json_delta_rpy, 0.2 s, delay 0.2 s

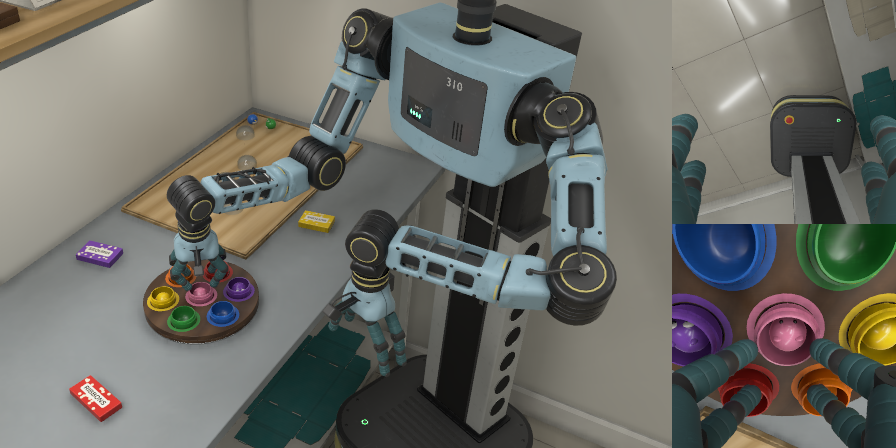R 502 -247 62, -9 -17 -98, 89 -46 0, 34, tips 18 -25 131, 19 25 131, -19 25 131, -19 -25 131. L 411 151 135, 0 0 -100, 0 -100 0, 112, tips 19 66 131, 19 -66 131, -19 -66 131, -19 66 131. Base. Camera 1042 808 1051, -52 -61 -59, -77 64 2

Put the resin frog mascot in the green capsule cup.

{"right": {"rotation": {"roll": 0.5, "pitch": -0.1, "yaw": 0.1}}}
